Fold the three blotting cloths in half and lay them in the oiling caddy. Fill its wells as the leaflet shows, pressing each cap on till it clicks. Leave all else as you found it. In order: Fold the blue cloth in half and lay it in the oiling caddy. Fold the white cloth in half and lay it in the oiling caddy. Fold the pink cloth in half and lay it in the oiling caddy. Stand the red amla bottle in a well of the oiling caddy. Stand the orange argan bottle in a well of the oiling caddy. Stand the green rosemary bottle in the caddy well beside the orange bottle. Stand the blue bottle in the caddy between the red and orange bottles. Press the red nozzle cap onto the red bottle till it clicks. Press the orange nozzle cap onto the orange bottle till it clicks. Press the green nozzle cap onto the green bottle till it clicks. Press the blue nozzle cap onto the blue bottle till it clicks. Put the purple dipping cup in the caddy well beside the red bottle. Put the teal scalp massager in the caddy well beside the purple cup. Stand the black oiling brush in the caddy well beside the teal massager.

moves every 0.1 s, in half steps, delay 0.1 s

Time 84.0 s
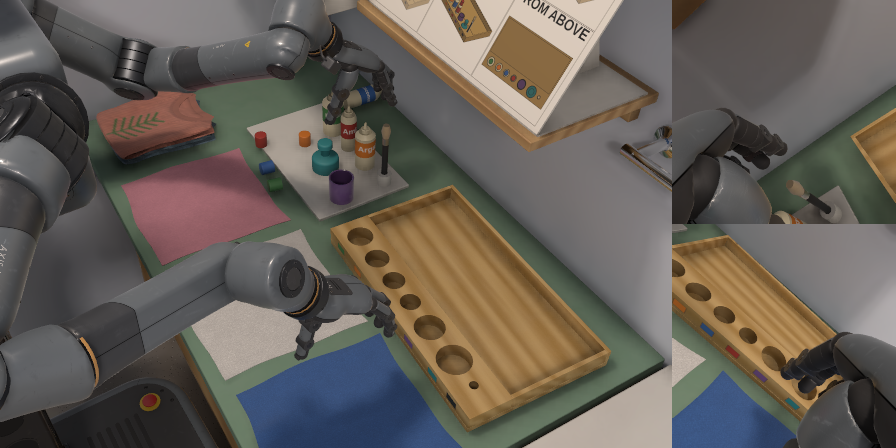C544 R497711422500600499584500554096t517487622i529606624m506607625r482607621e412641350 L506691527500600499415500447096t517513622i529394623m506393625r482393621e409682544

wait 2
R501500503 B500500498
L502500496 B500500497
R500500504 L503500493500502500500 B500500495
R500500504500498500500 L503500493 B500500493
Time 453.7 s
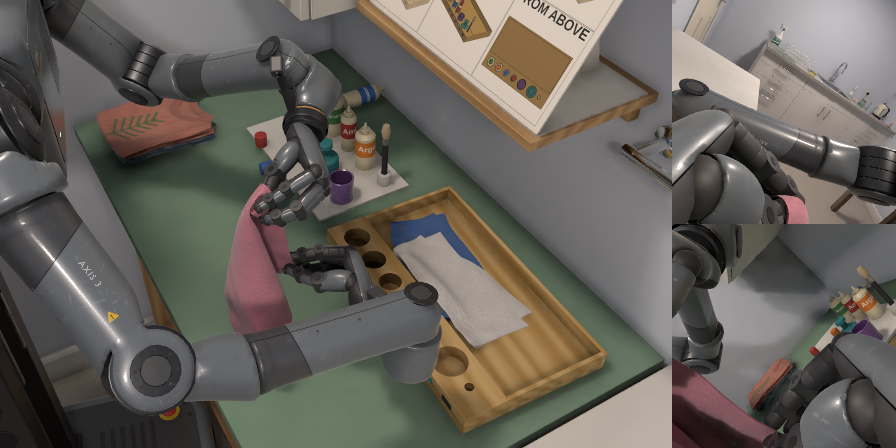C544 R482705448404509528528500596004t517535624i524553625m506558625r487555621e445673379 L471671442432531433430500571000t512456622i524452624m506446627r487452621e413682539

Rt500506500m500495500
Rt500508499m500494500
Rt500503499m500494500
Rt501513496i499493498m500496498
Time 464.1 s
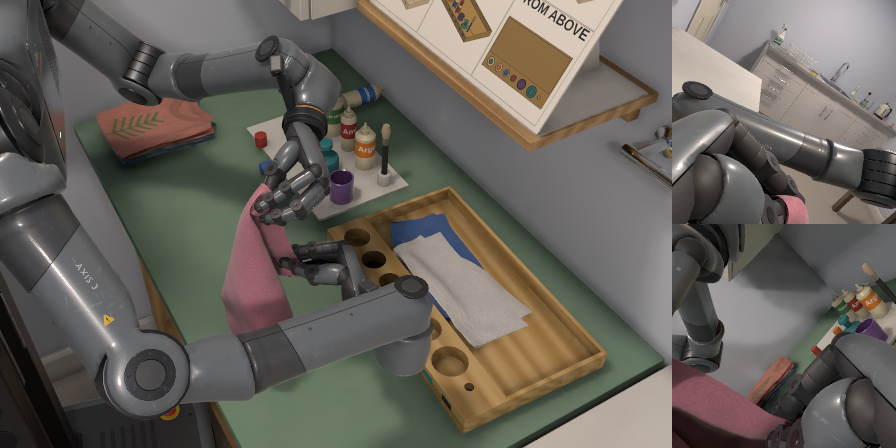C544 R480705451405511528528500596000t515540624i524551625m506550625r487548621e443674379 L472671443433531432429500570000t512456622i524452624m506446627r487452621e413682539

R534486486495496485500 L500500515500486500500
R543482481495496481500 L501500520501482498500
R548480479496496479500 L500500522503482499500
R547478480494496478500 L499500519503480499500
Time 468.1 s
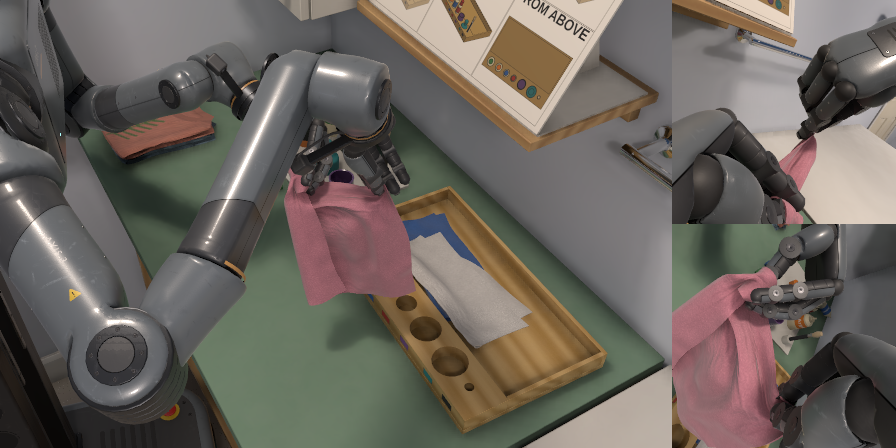C544 R512664443547588492472523593000t523558617i526571629m506541621r487548621e449645360 L485673459513546412401505488000t512455622i524451624m506446627r487446624e382694534

R517480485500496485500i496454483 L495522517508488512500
hold
hold
hold
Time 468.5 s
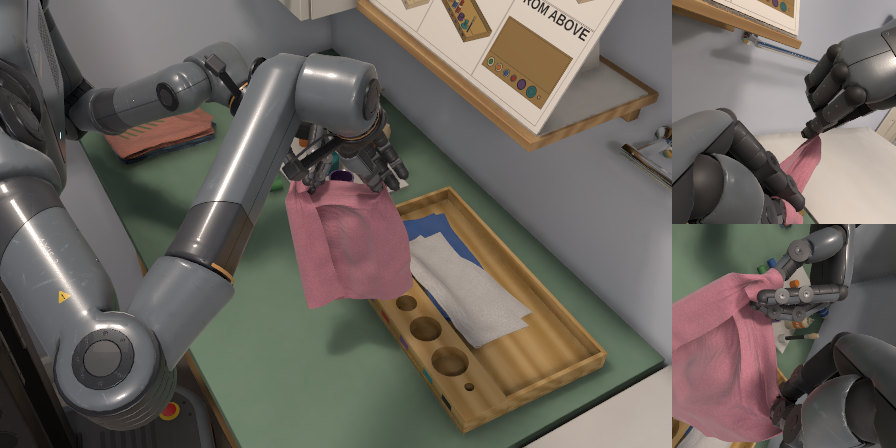C544 R512663443553585495470525592000t524559617i526572629m506540620r487548621e447644358 L485672459515547413401505485000t512455622i524451624m506446627r487447623e381694532

hold
hold
hold
hold
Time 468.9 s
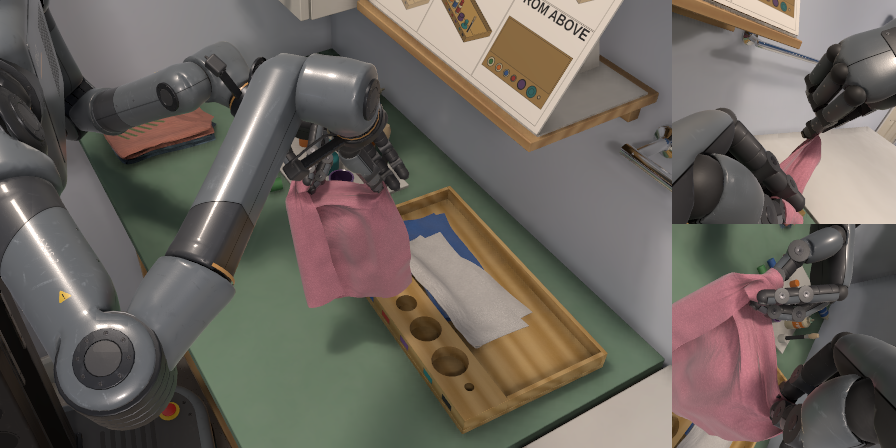C544 R512663443553585495470525592000t524559617i526573629m506540620r487548621e447644358 L485672459516547413401505485000t512455622i524451624m506446627r487447623e381694532

hold
hold
hold
hold
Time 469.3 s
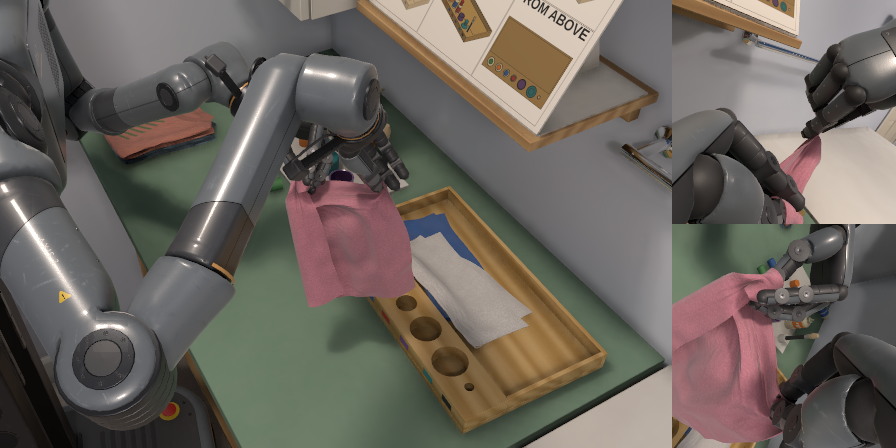C544 R512663443553585495470525592000t524559617i526573629m506540620r487548621e447644358 L485672459516547413401505485000t512455622i524451624m506446627r487447623e381694532

hold
hold
hold
hold
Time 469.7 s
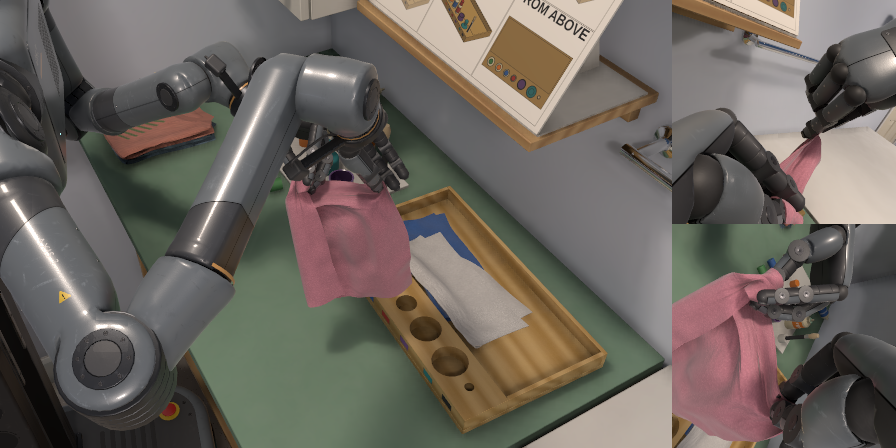C544 R512663443553585495470525592000t524559617i526573629m506540620r487548621e447644358 L485672459516547413401505485000t512455622i524451624m506446627r487447623e381694532

hold
hold
L496522516508492512500e495500502
L499520513e501498507
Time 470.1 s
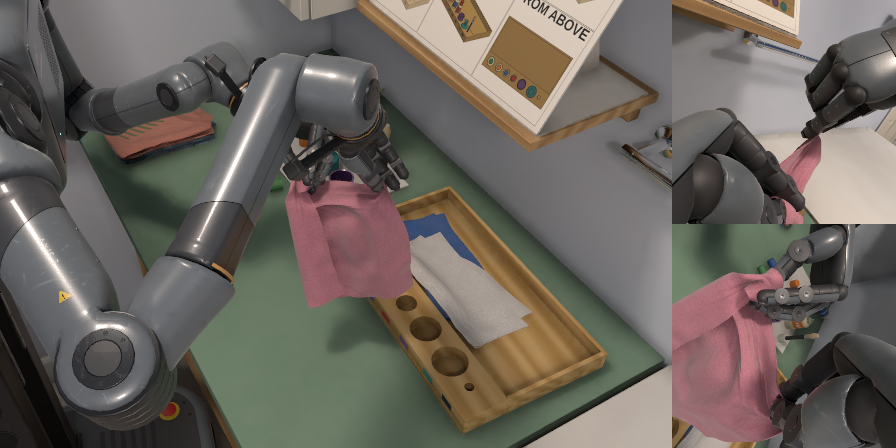C544 R512663443553585495470525592000t524559617i526573629m506540620r487548621e447644358 L485672459516547413401505485000t512455622i524451624m506446627r487447623e381694532

L503518508510490513500e510498506
L507516503513488512500e518496503
L513512501513488512500e527494507
L516510498513488512500e539492512
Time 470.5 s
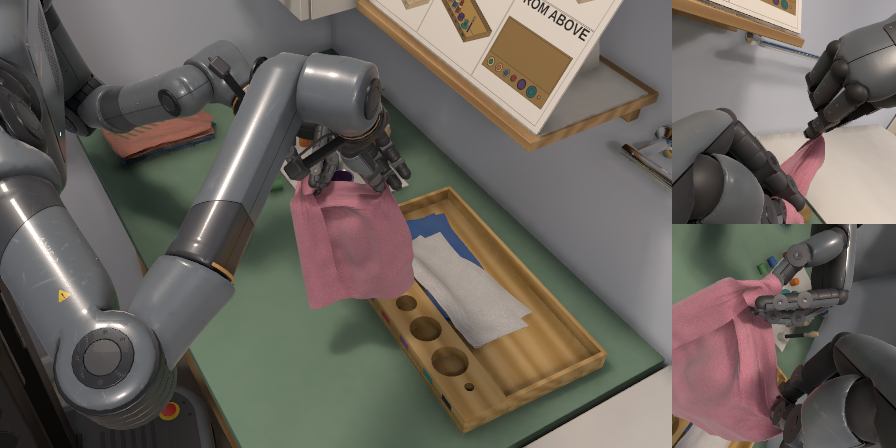C544 R513663443553584494470525592000t524559617i526572629m506540620r487548621e447644358 L488672458518551416402504482000t512455622i524451624m506446627r487450622e385693534

L515508495511490511500e537492509
L514506497510490508500e531492504
L511506500508492506500e524492504
L506506500506494507500e518492508
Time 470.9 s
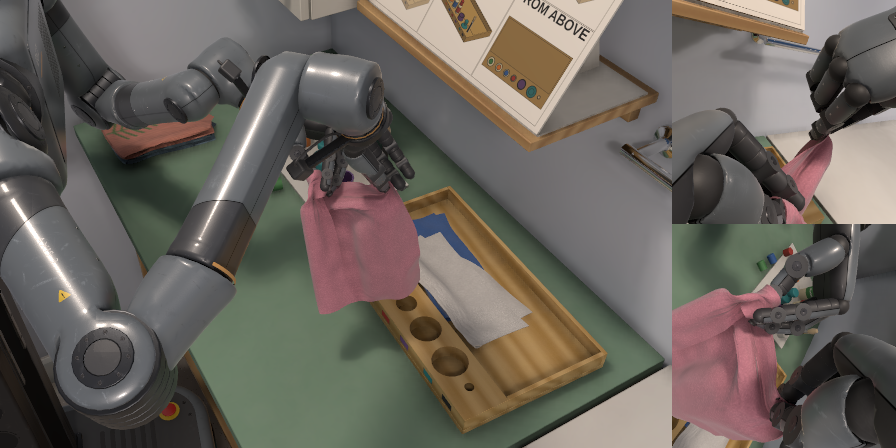C544 R514662442554584494471525592000t523557618i525569629m506539620r487548621e447644358 L491672456520557420403502477000t512455622i524451624m506446627r488454620e393691536

hold
R503496497
hold
hold
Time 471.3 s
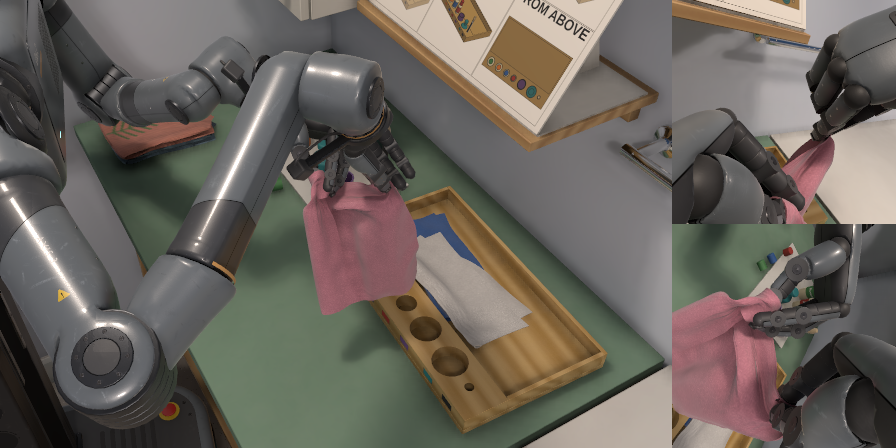C544 R514662442554584494471525592000t523557618i525568628m506539620r487548621e447644358 L492672455520558421403501476000t512455622i524451624m506446627r488455620e396690537

hold
hold
hold
L498510504503496503500t509472485i498519490m500514492r500500499
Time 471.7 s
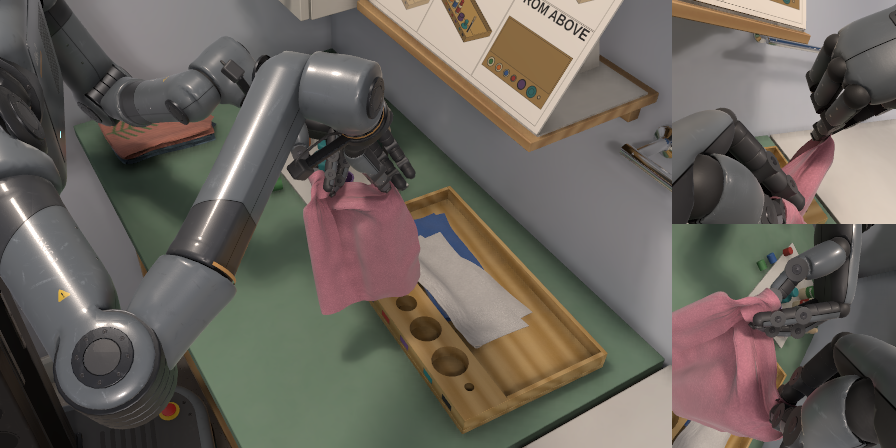C544 R514662442554584494471525592000t523557618i525568628m506539620r487548621e447644358 L492672455520558421403501476000t512455622i524451624m506446627r488455620e396690536

L498510504505496504500t507491495i500500499m500500496r499489501
L498510506507496505500t505517502i502480502m500486499r498476503
L500510506508496506500t505529502i502474500m500482499r497467502
Rt499518488 L500510504510496506500t506534503i502474499m500484499r497472500
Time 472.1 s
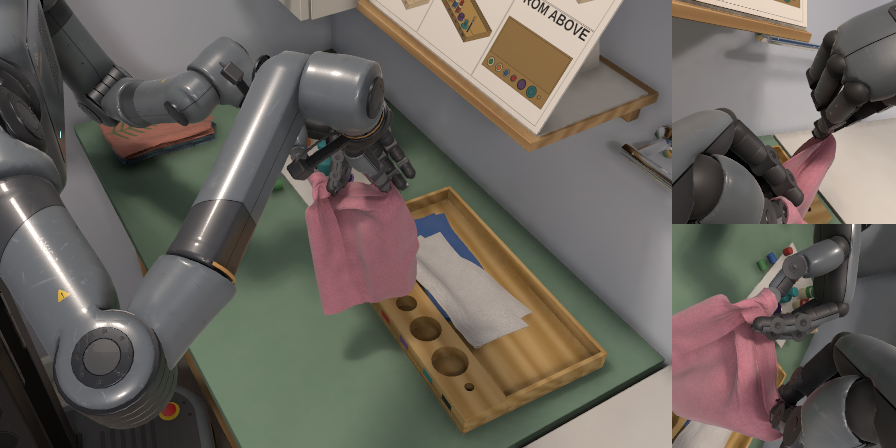C544 R514661442555583494471526592000t523555619i525566628m506539620r487548621e447644358 L492673455521560423403501475002t514458621i524442626m506438625r486441622e397690536

L500504500509496504500m500487499r499486498
Rt501522486 L500500500509496504500t500507500i501495500r500498499
L497498501510496502500t499500500m500497500
L491496505508496501500t499497500
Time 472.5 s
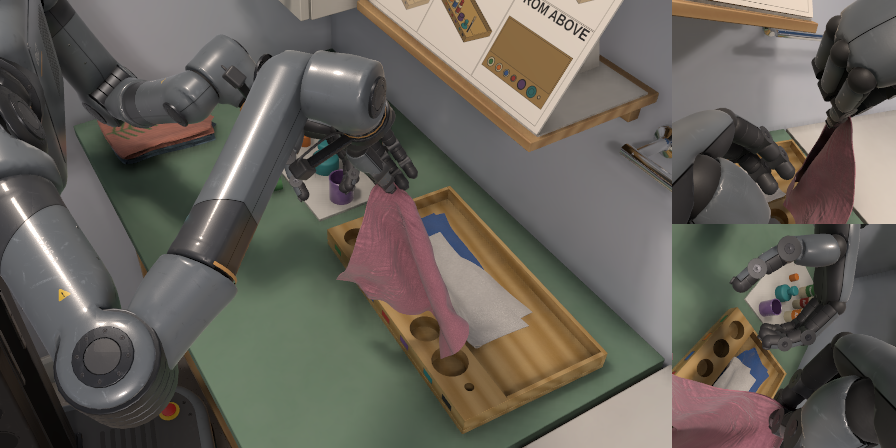C544 R514661441554584494471526592000t521553619i525563628m506539619r487548621e447643358 L492674456521566428404500472047t517486624i526422625m506423624r485421621e399689535

L487494510506496502500
L485494515506496502500t500499500
L483494519
L483494519502498501500
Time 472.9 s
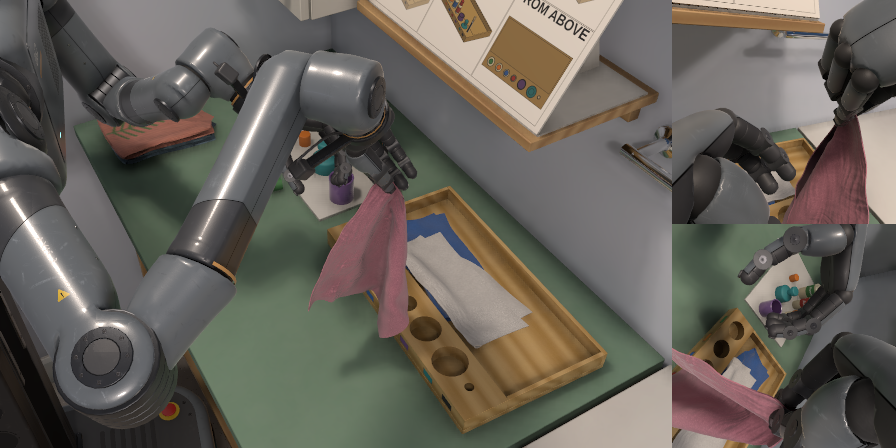C544 R514661441554584494471526592000t521553619i525563628m506539619r487548621e447643358 L489673459522569432405500469044t517484623i526423625m506423624r485422621e399689535

L484498517502498501500
L485500515500496500500
L487500516
L486500518498498499500
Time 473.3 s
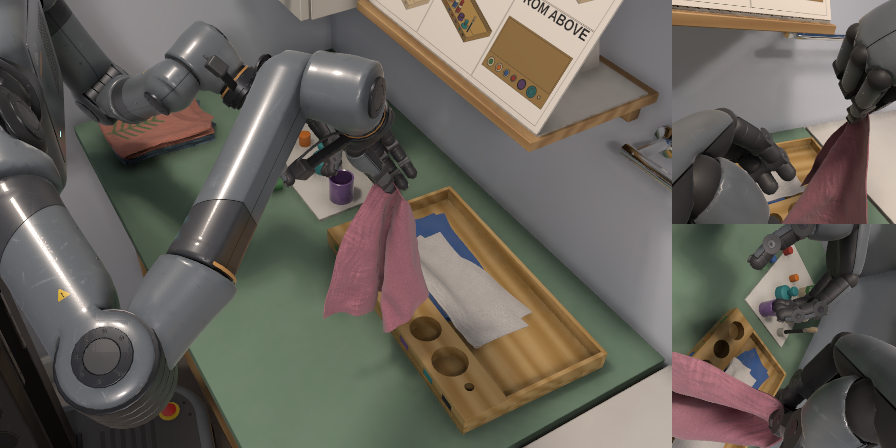C544 R514661442554584494471526592000t521553619i525563628m506539619r487548621e447643358 L486672463524570433406500467044t517484623i526423625m506423624r485422621e395690537

L486500518498498499500e481502516
L486502518498496499500e481502514
L487502516498496499500
L487502516498498499500
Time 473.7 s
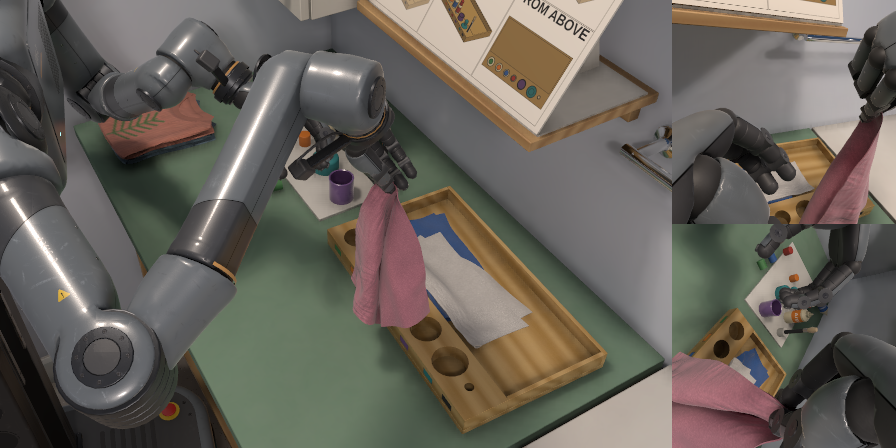C544 R514661442554584494471526592000t521553619i525563628m506539619r487548621e447644358 L483672467526569432407500464044t517484623i526423625m506423624r485422621e391691540

L486502518498498499500
L489504517498496499500
L492504514
L494502510498498499500
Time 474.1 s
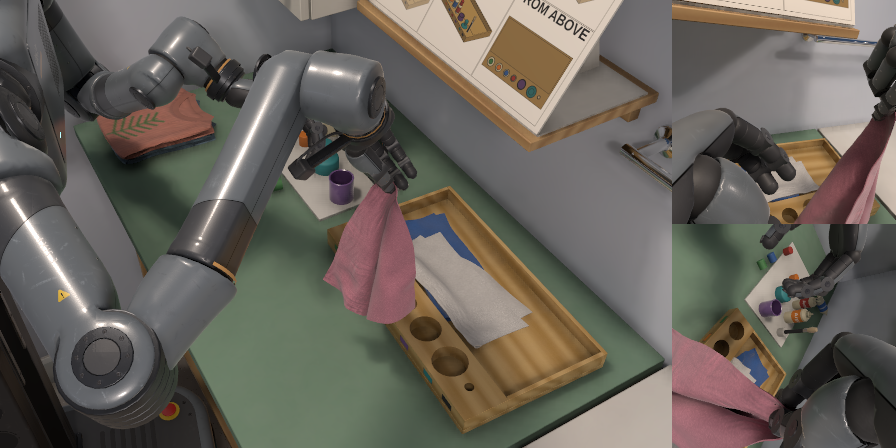C544 R514661442554584494471526592000t521553619i525563628m506539619r487548621e447644358 L480673470528568432407500462044t517484623i526423625m506423624r485422621e386691542

L495502507
hold
hold
hold
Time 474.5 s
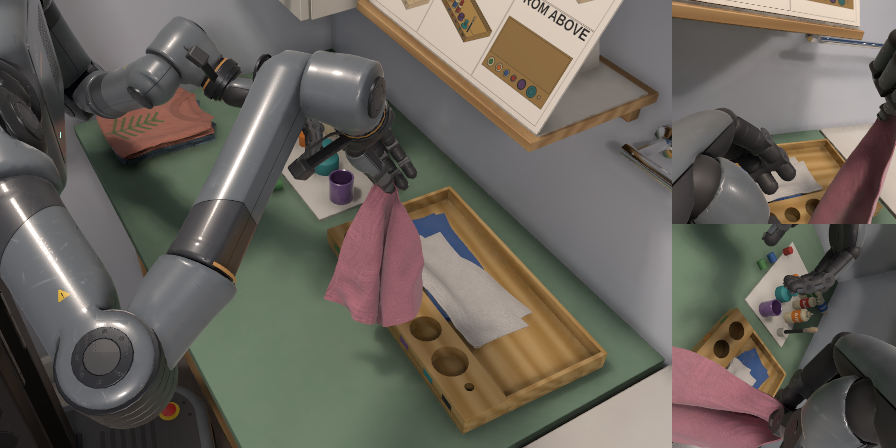C544 R514661442554584494471526592000t521553619i525563628m506539619r487548621e447644358 L480673472529567432408500462044t517484623i526423625m506423624r485422621e383691543

hold
hold
hold
hold
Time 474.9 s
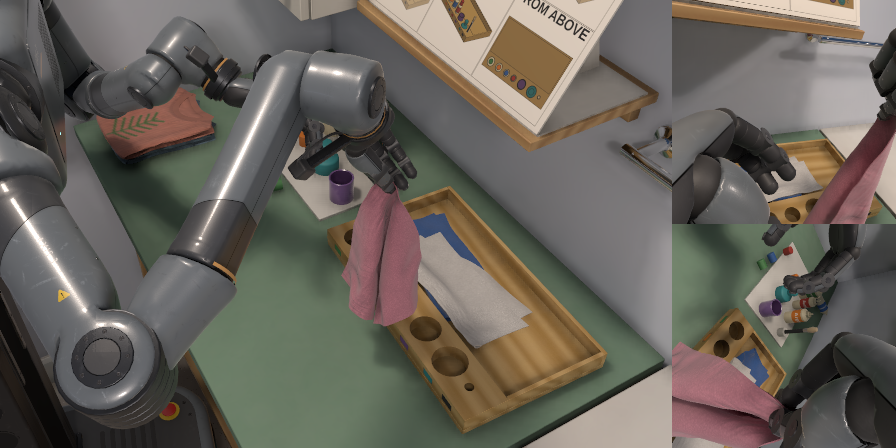C544 R514661442554584494471526592000t521553619i525563628m506539619r487548621e447644358 L480673472529567432408500462044t517484623i526423625m506423624r485422621e383691543

hold
hold
hold
hold
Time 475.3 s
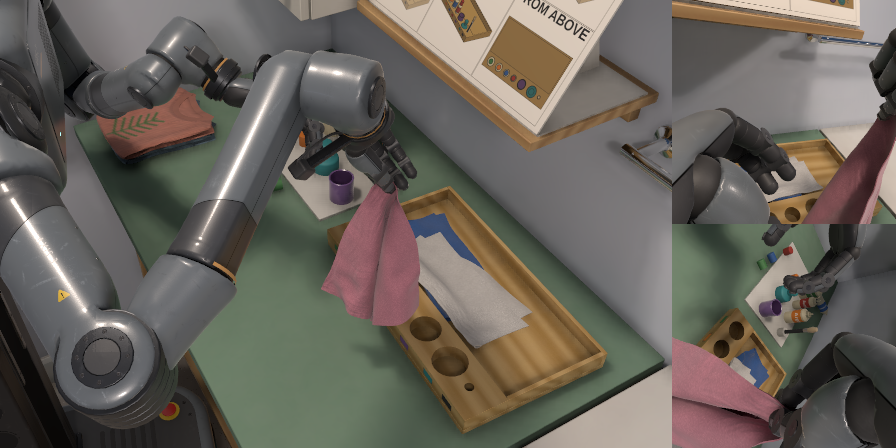C544 R514661442554584494471526592000t521553619i525563628m506539619r487548621e447644358 L480673472529567432408500462044t517484623i526423625m506423624r485422621e383691543

hold
hold
hold
hold
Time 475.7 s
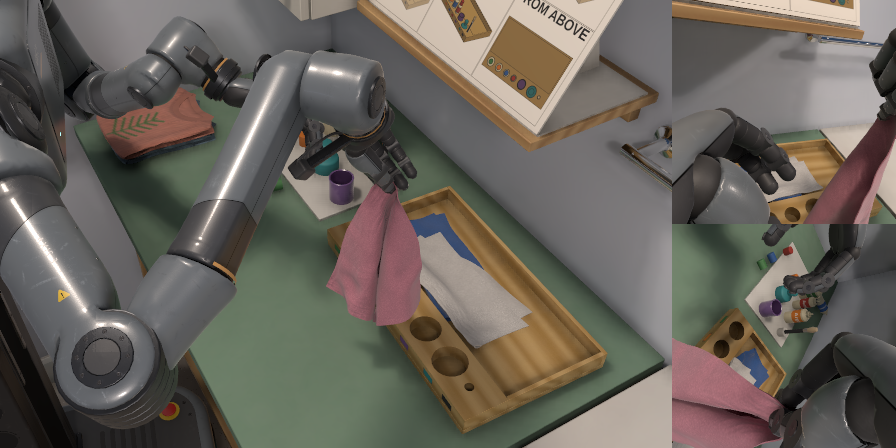C544 R514661442554584494471526592000t521553619i525563628m506539619r487548621e447644358 L480673472529567432408500462044t517484623i526423625m506423624r485422621e383691543

hold
hold
hold
hold
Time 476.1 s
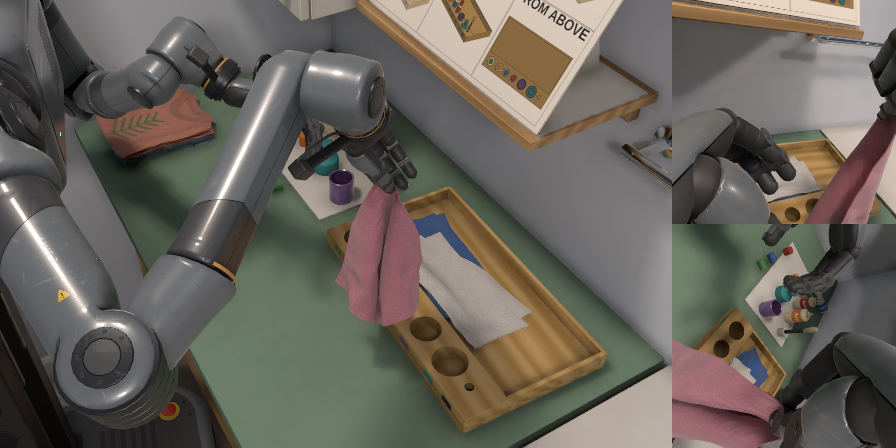C544 R514661442554584494471526592000t521553619i525563628m506539619r487548621e447644358 L480673472529567432408500462044t517484623i526423625m506423624r485422621e383691543

hold
hold
hold
hold
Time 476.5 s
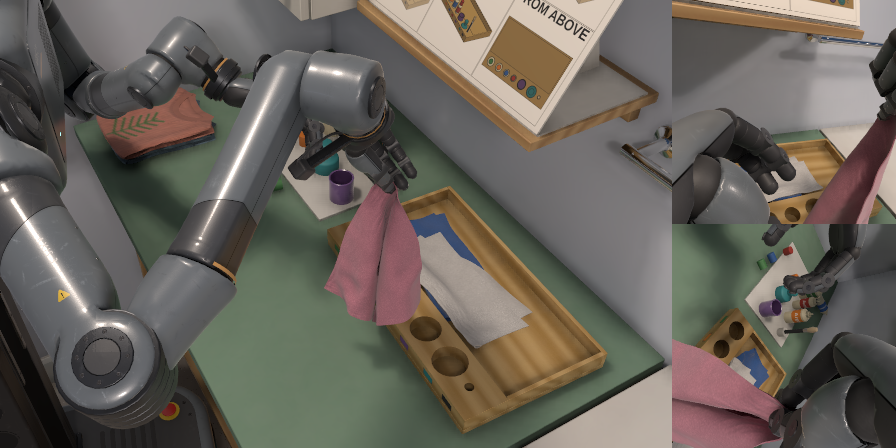C544 R514661442554584494471526592000t521553619i525563628m506539619r487548621e447644358 L480673472529567432408500462044t517484623i526423625m506423624r485422621e383691543

hold
hold
hold
hold
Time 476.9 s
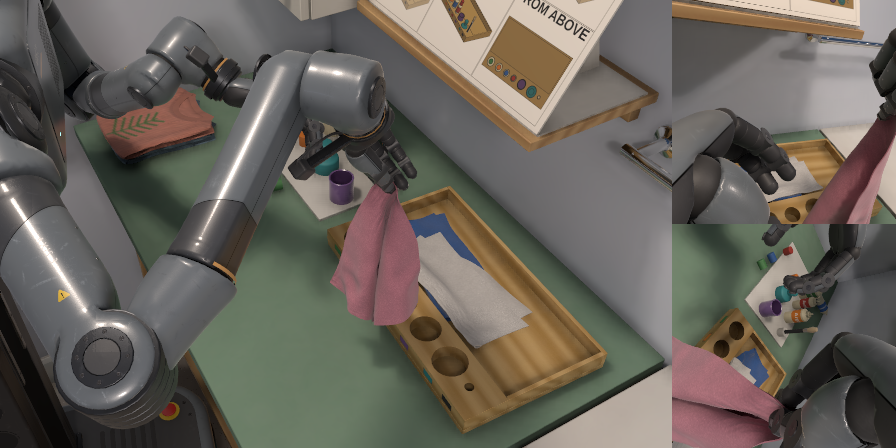C544 R514661442554584494471526592000t521553619i525563628m506539619r487548621e447644358 L480673472529567432408500462044t517484623i526423625m506423624r485422621e383691543

hold
hold
hold
hold
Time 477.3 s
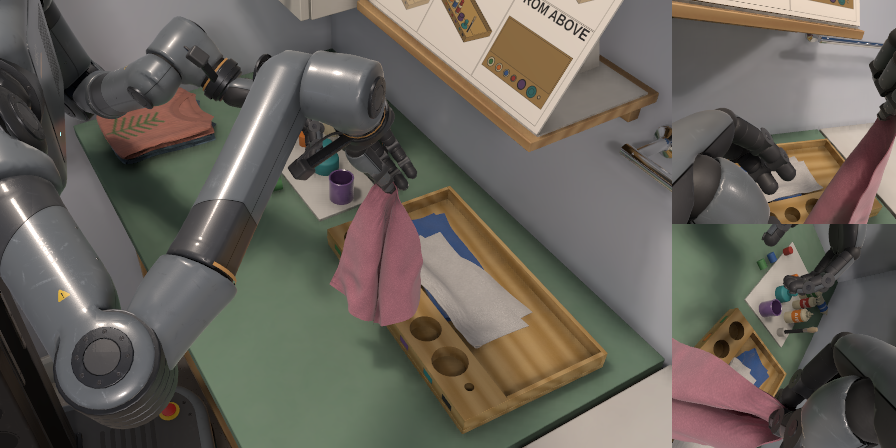C544 R514661442554584494471526592000t521553619i525563628m506539619r487548621e447644358 L480673472529567432408500462044t517484623i526423625m506423624r485422621e383691543

hold
hold
hold
hold
